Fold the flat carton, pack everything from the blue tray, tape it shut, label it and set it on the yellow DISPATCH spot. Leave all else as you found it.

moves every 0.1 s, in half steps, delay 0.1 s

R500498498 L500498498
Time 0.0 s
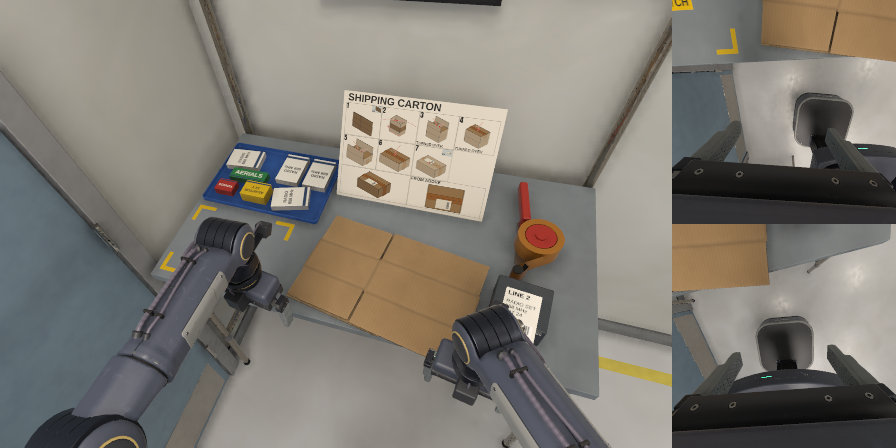C552 R533691304500600500589500455110e557614231 L444685343500600500589500455110e422615268

R500494498 L500494498
R500482498e500482500 L500480498e500482500
R501464496e500464500 L501464496e500464500
R501452496e500454498 L501450496e500454500
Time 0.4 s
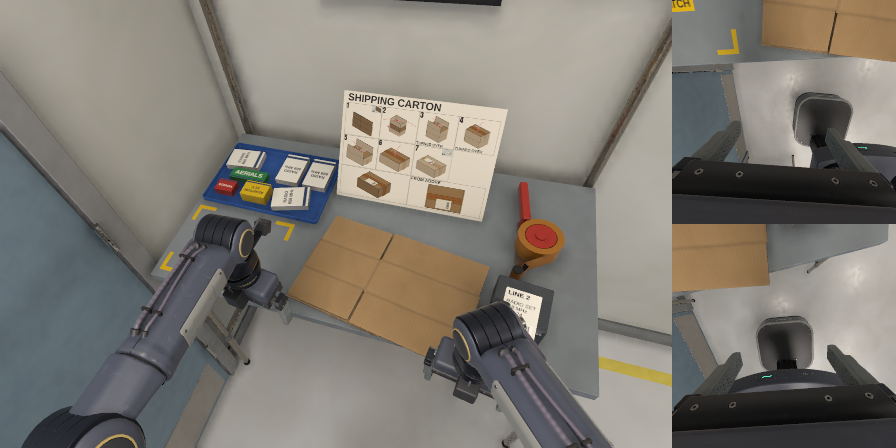C552 R533688304500600500589500455110e557613231 L444682343500600500589500455110e422614268

R501448496e500458498 L501446496e500458500
R500450498e500458500 L500450498e500460500
R498456498e500458500 L500456498e500458500
R498460498e500458502 L500460498e500458500
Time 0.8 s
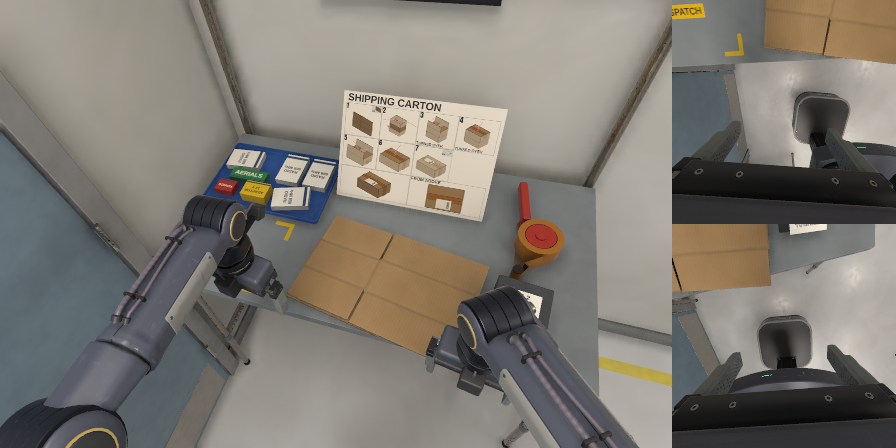C552 R533678304500600500589500455110e557604231 L444671343500600500589500455110e422605268

R500464498e500458502 L500464498e500458500
R500480498e499468504 L501480496e502468502
hold
hold
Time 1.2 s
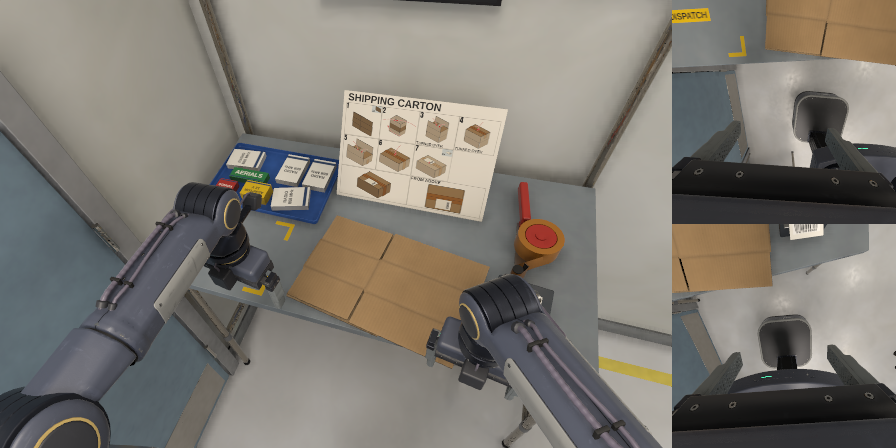C552 R533672304500600500590500455110e557595231 L444666343500600500589500455110e422596268

L500496498
R501496496
hold
B502503501
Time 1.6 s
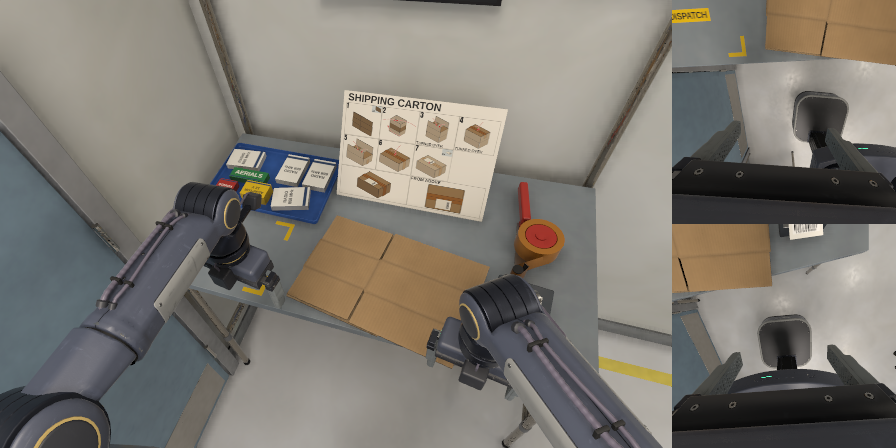C552 R533672304500600500589500455110e557595231 L444666343500600500589500455110e422596268

B506512504
L498500500 B511523508
B516533511
B520543514
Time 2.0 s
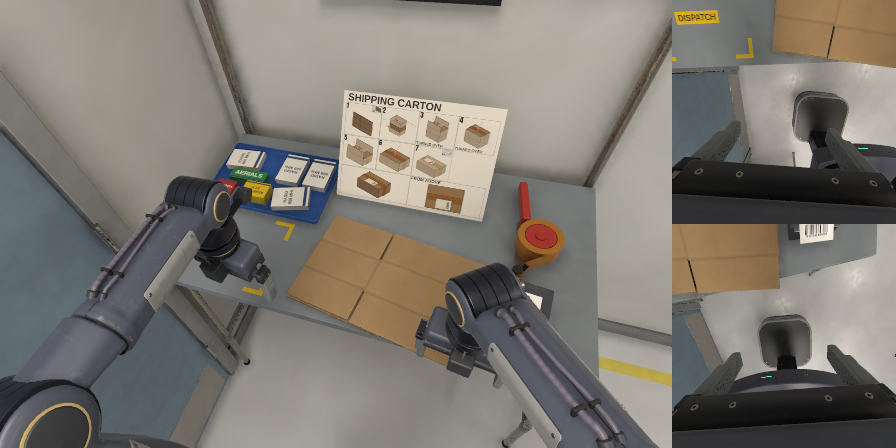C552 R528672310500600500590500457110e553595236 L438665348500600500590500457110e418596272

B523550516
B526555518
B527557519
B526556519
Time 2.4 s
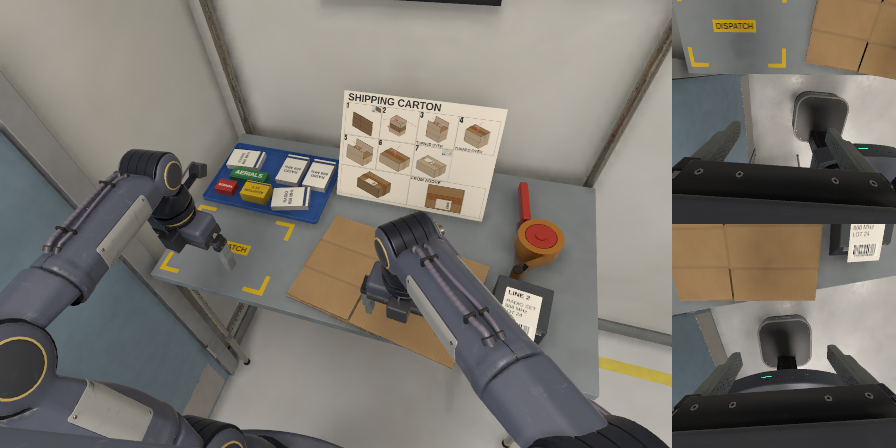C552 R507672332500600500592500461110e538595258 L415666365500600500592500461110e401596287

B526554518
B524550517
B519541514
B515533511
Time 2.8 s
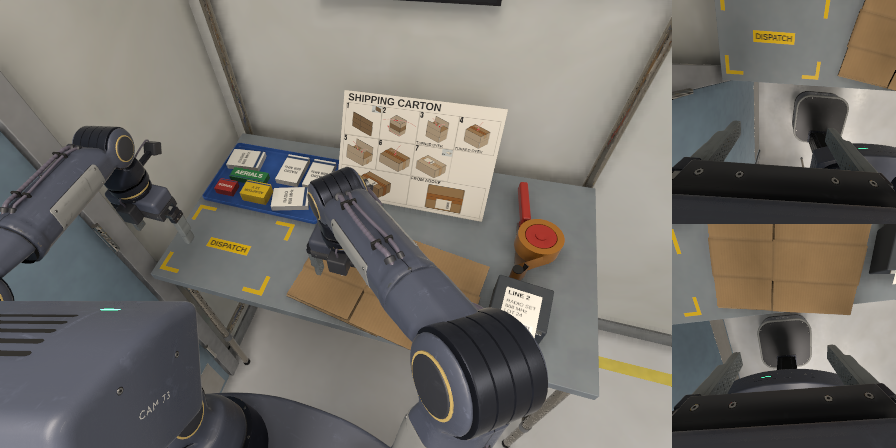C552 R485672352500600500594500466110e520595280 L392666381500600500594500466110e382596302

B510521507
B505510504
hold
hold
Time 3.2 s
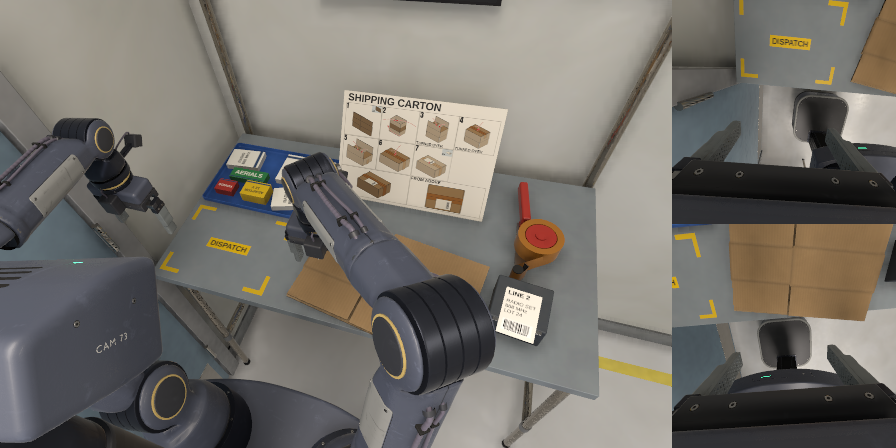C552 R478672359500600500595500468110e512595290 L384666385500600500595500468110e373596308

hold
hold
hold
hold
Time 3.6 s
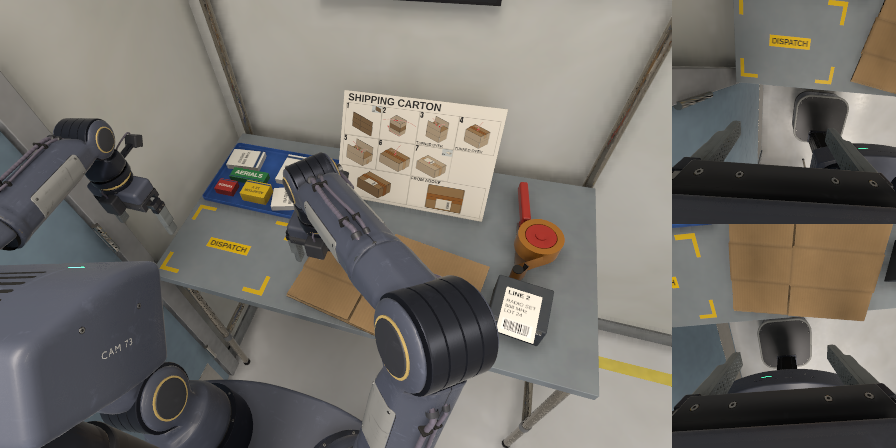C552 R478672359500600500595500468110e512595290 L384666385500600500595500468110e373596308

hold
R532514495503502505500 L546526506500502500500
R561530491504506509500 L591554514500504500500
R576536490506508511500 L613564517500506500500
R574534490506506511500 L611562516500506498496
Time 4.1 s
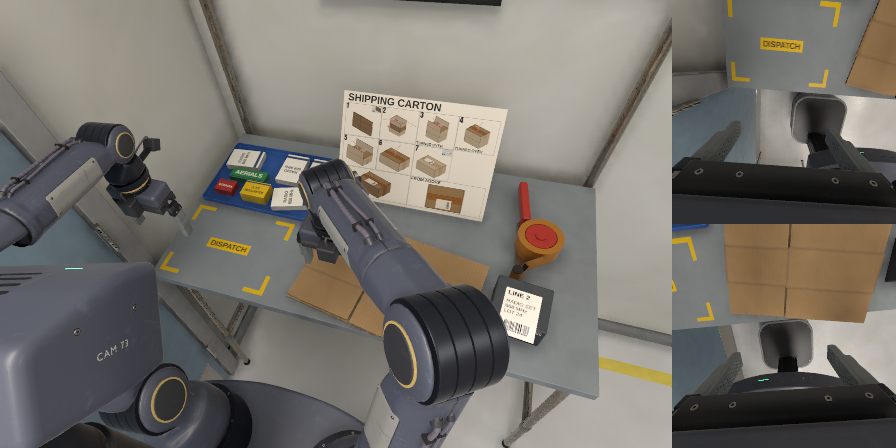C552 R484675358497600502594503466110e515595287 L394672387500600499594500467110e374596313

R572534489505506513500 L610566514500506498500
R570534489506506511500 L605564515500506498495
R572534489506506511500 L609564516500506498500
R572536491506506511500 L609564516500504498500
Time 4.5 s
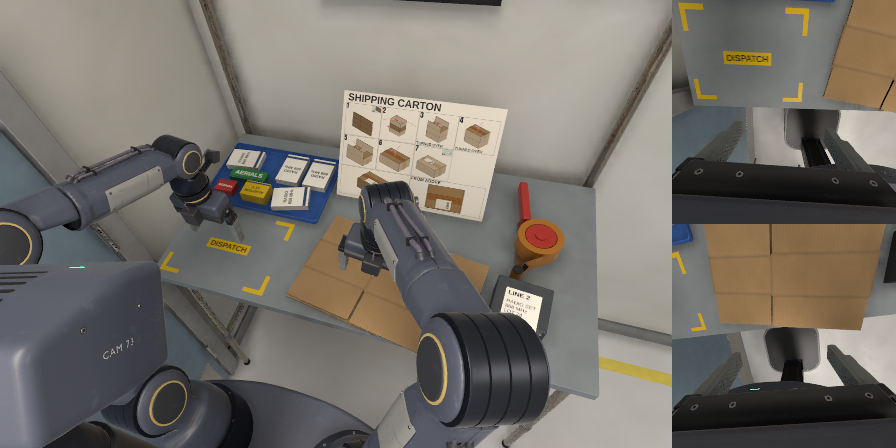C552 R500683356488599506592514462110e521596281 L417686391501600499593499462105e380598328

R572534491506506511500 L607562517500504498500
R572534491506506511500 L607562517500506498500
R572534491506508511500 L609564516500506498497
R570534491504508509500 L607564517500506498500
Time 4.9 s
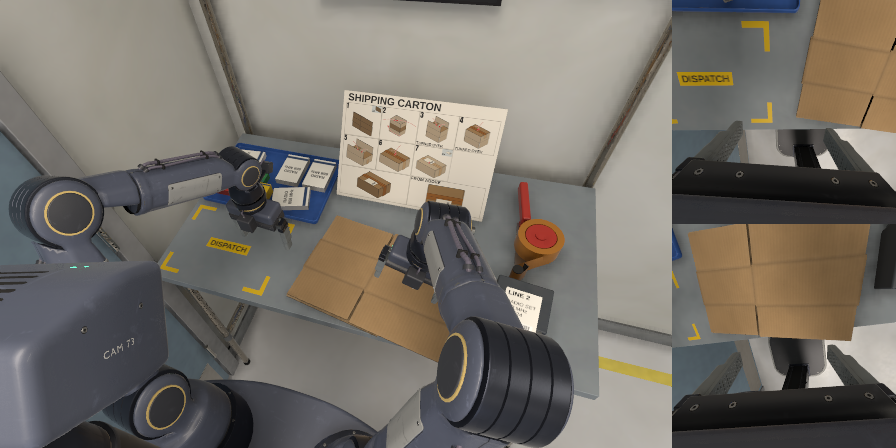C552 R516691355479597511588524459110e525597279 L441700394501600498591498459105e394604345

R570534491504506509500 L607564517503506497500
R572534491506506511500 L607564517503506497500
R572534491506506511500 L607564517500506498500
R567532492506506510500 L600560518500504498500
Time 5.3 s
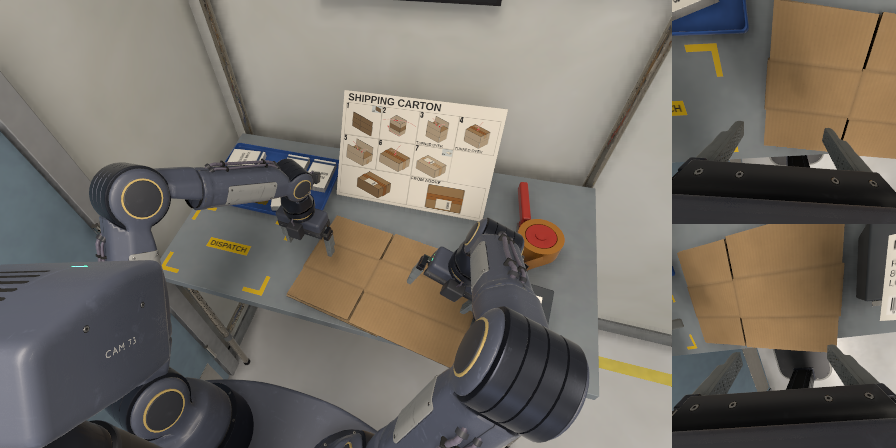C552 R532699353471595516583533456110e530599282 L465715398502600499589497455102e411614358

R540518494503504507500 L561536511500502498497
R511504496 L520510502500502498497
L498496500502500498497
hold
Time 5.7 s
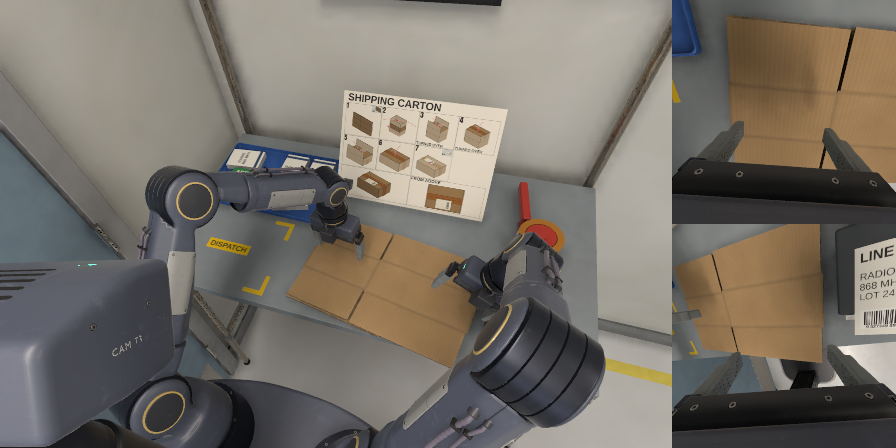C552 R541704352467592518580538454110e534601285 L479723401502600498588497453102e423622363

hold
hold
hold
hold
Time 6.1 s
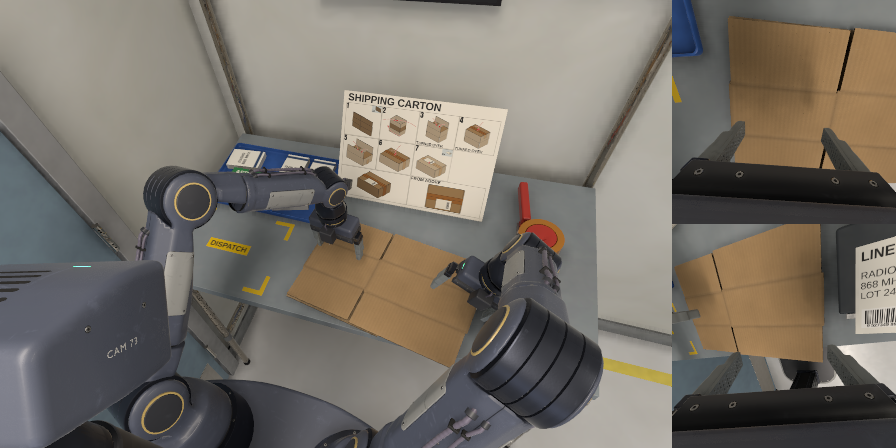C552 R541703352467593518580538454110e534601285 L479723401503600499588497453099e423622363

R495496497 L496496499
L494496499
hold
hold
hold
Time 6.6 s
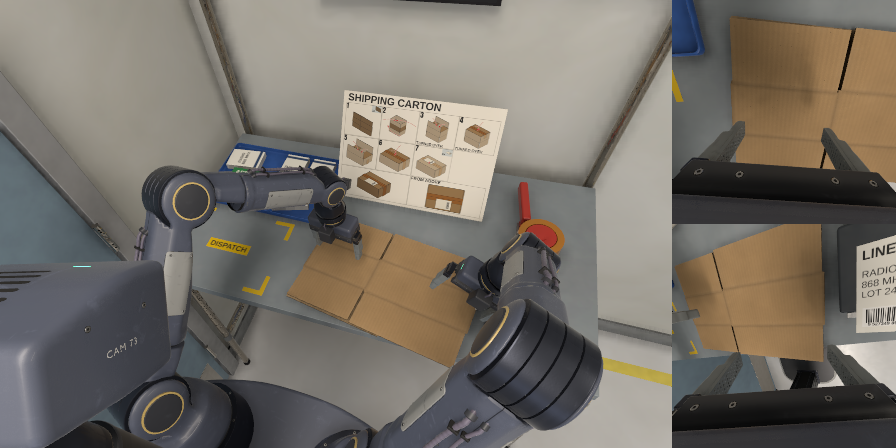C552 R541703352467593518580538454110e533601285 L478723401503600499588497453099e423622363

L498526498
L498552498
L498564498
L498558498
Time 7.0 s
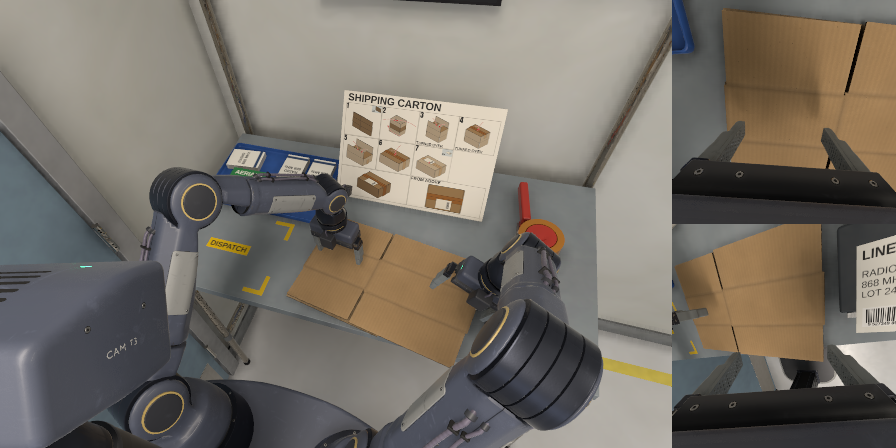C552 R541703352467593518580538454110e533601285 L478730401503600499588497453099e424624364

L497546497
L497530497
L488516487
L478510477500502500500
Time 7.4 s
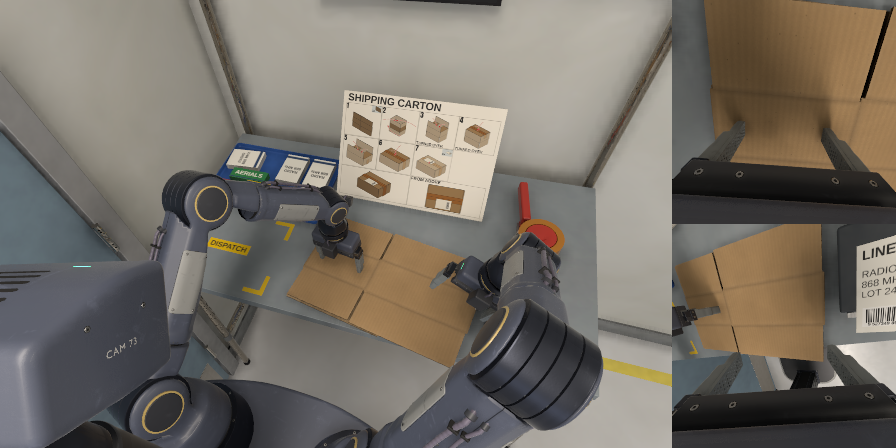C552 R541703352467593518580538454110e533601285 L478738400503600499588497453099e427629367

L467510464498504502500
L462510459
L463510461500502502500
R498504500 L468506466
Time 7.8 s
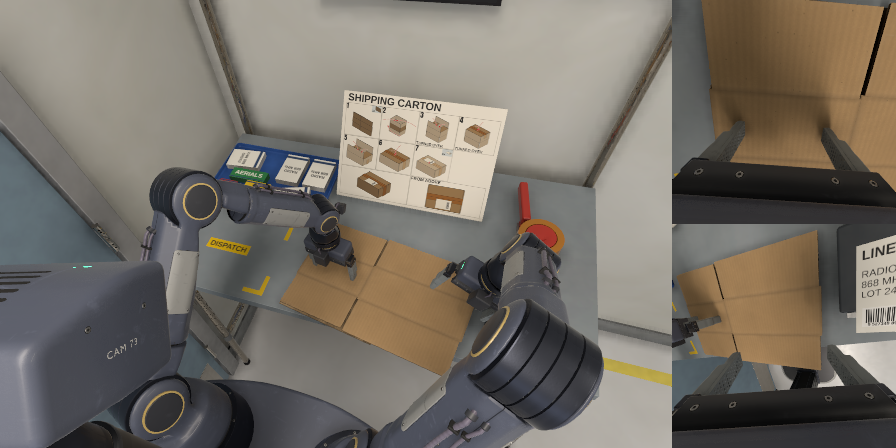C552 R541703352467593518580538454110e533601285 L473738394504600499587496451099e424625365

R498532500 L476484478498502502500
R496562499 L483456494497502497500
R494578499 L475440513493500486500
R494572499 L457444527485500476500
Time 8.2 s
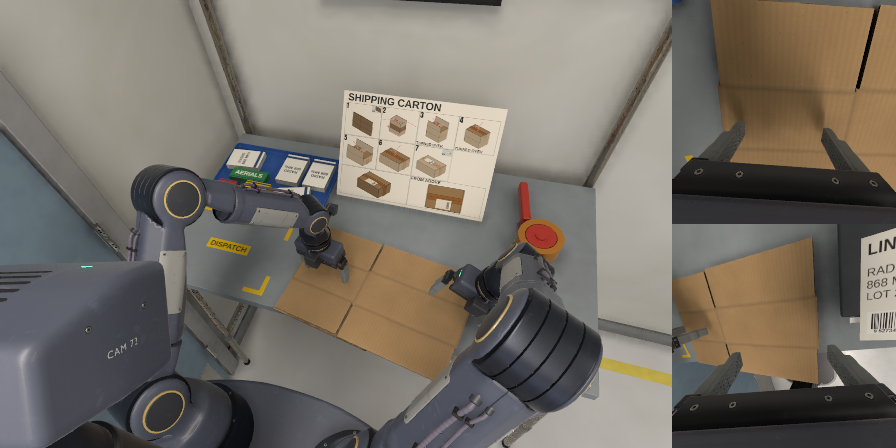C552 R541713352467593518580538454110e536603289 L469732392506600497586494450099e419621363

R496542499 L440450538481500467500
R498514500 L436456541480500463500
R498498498 L458474525487500477500
hold
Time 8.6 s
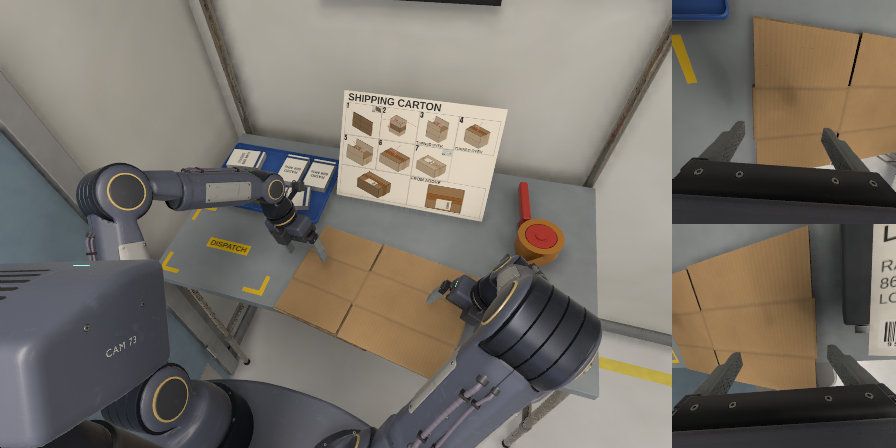C552 R540721352467593518580538454110e539607294 L457723400528595484582468453099e396621365

hold
L502500498500500500500
R498498500500500498500
L498498498
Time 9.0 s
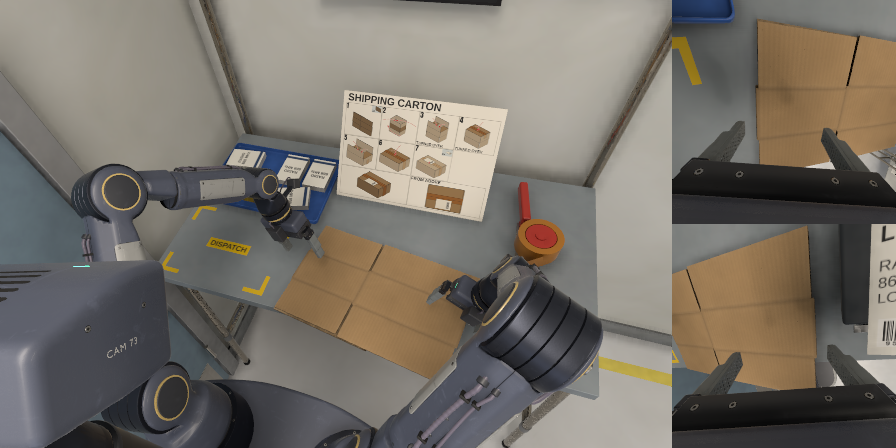C552 R540721352467593518580538454110e539607294 L457722400530594483582466453099e393622366

hold
hold
hold
R500500498 L500500498
R501500496 L501500496
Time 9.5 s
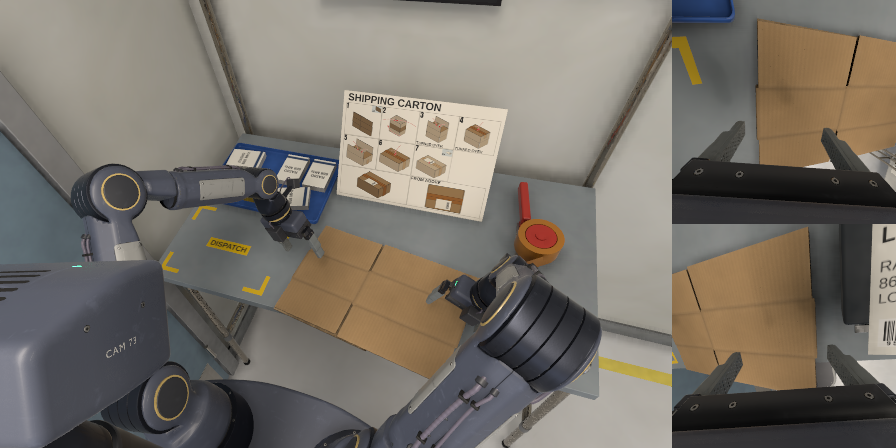C552 R540721352468593519581537454110e539607294 L457722400530594483582466453099e393622366

hold
hold
hold
R497520503 L501522494500498500500
R494542507500496500500 L505544489
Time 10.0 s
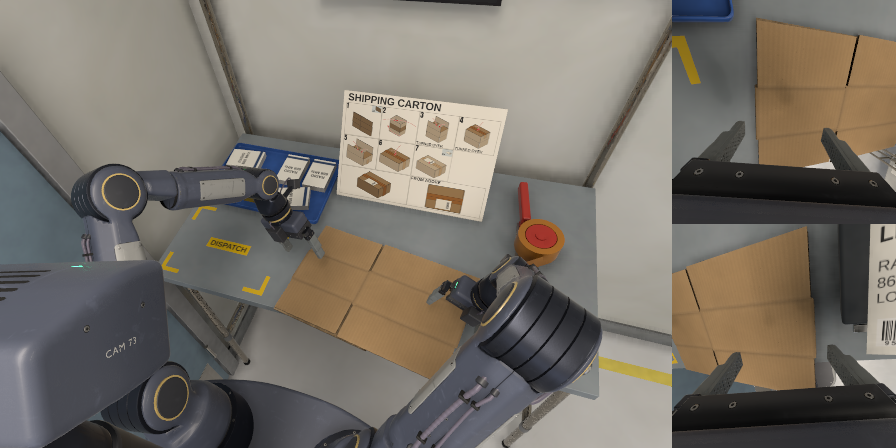C552 R540721352468593519581537454110e539607294 L457722400530594483582466453099e393622366

R494552511 L505552485500496500500
R494548509500496500500 L505548487
R490538506 L507536487500496500500
R489524506 L508524490
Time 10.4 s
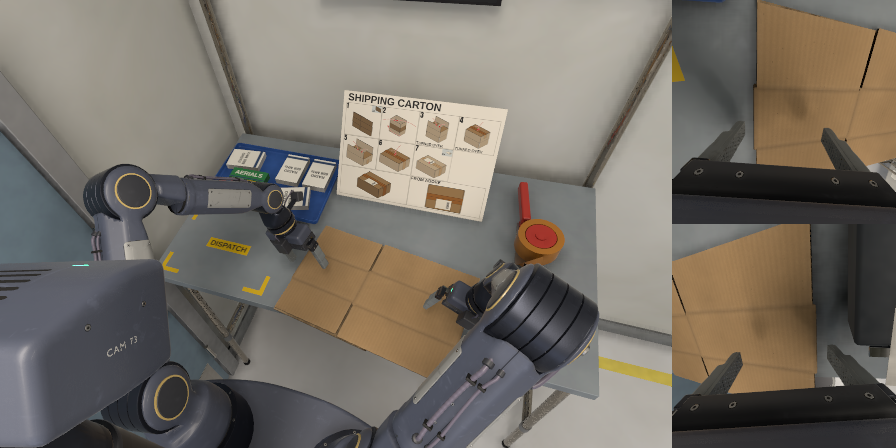C552 R539731354467593517582537456110e543613301 L458733398530594484583466455099e395626369

R484510507 L512510490
R482502508 L515502489
R482500506 L515502489e503508505
R485496505 L512502490
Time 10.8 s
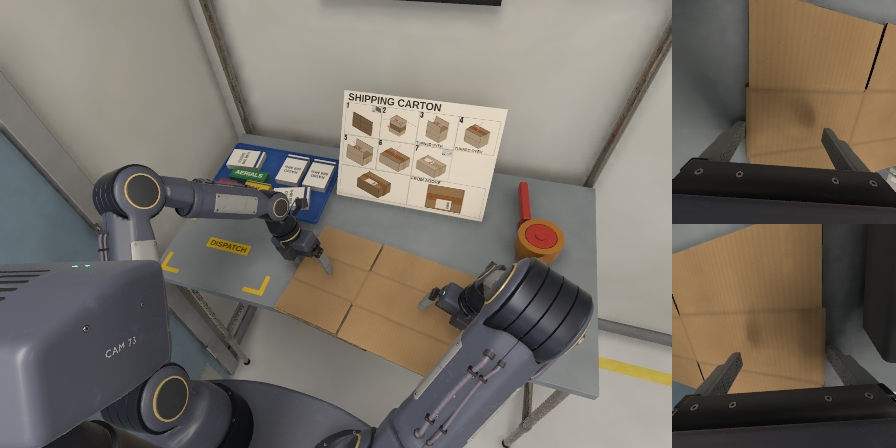C552 R536735356467593517582537456110e543615304 L461736396530594484584466456099e398627370

R485484505 L512500492497500493500
R484470507 L510496492494502489500
R480456508 L508494493490502479500
R476444509503498505500 L505490495486500472500
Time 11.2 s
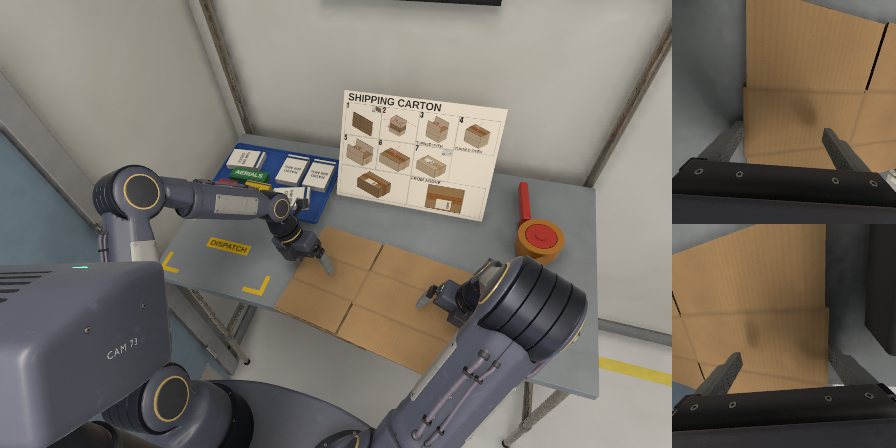C552 R536732356469594517582535456110e541613304 L461736396530594484583466457101e396627371

R471436512 L503488497483500466500
R464430515 L498488498480502463500
R454428521 L498486498480502461500
R447426525 L496486499480500461500
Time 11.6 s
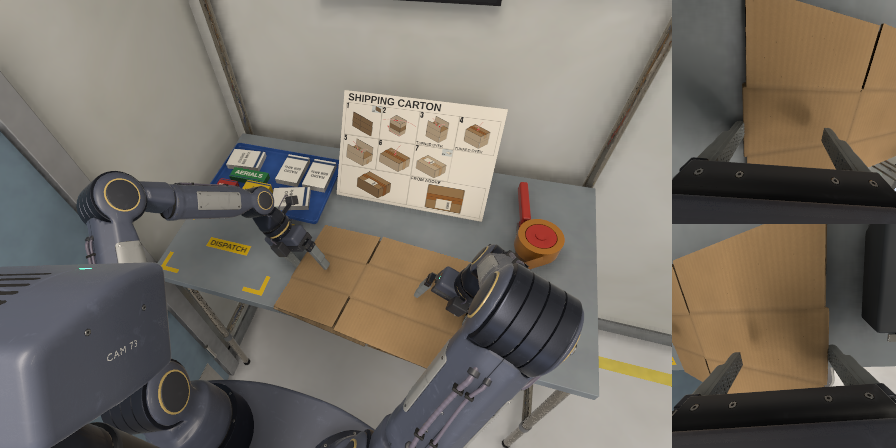C552 R534719357470594516583534456110e535606297 L459733396547584475575446461100e384634373

R445430527 L494488501480500461500
R438432529 L487488503480500461500
R427438535 L477488509481500463500
R420448540 L466490515484500470500
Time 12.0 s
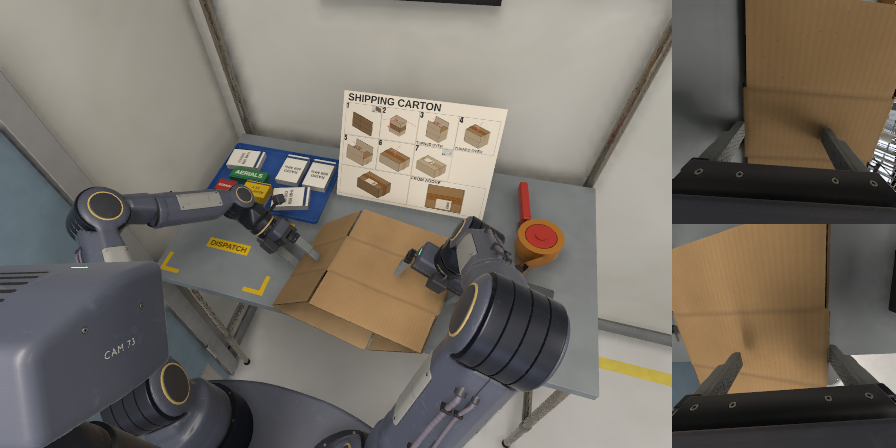C552 R522704363468593517583536457110e529601292 L457729398567565464557424470099e370647375

R413464542 L457494519490500481500
R411478544 L452496522
R413492542 L448498523500498500500
R417504541 L450502524
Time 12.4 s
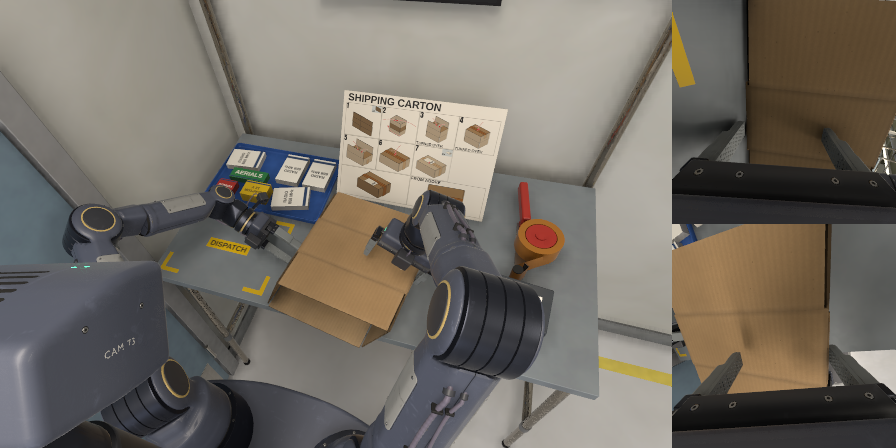C552 R506696372468593517583536457110e524600295 L448727403577549459543413477100e362656374

R420518540 L447504525
R424528537 L443504528
R432538532 L435500533
R443548526 L431498534
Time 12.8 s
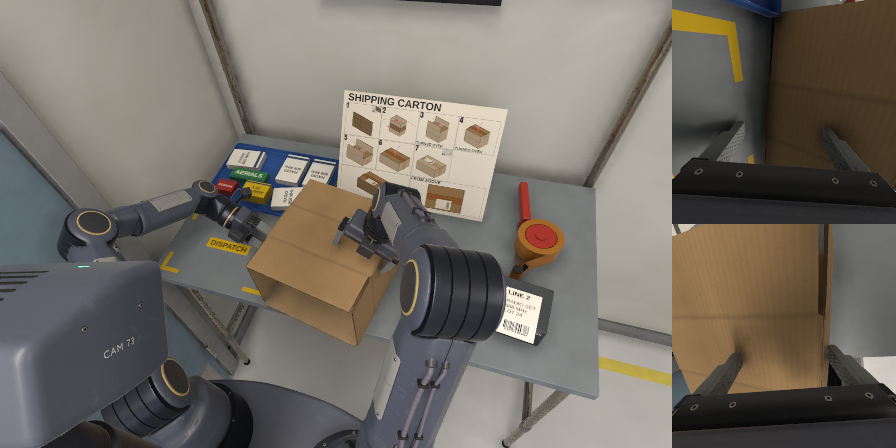C552 R489699381468593517583536457110e518602305 L436728409577549460543413477099e360658373

R459560518 L431500534
R476566509 L438500531
R487550505 L454498525
R494522501502500502500 L468494515
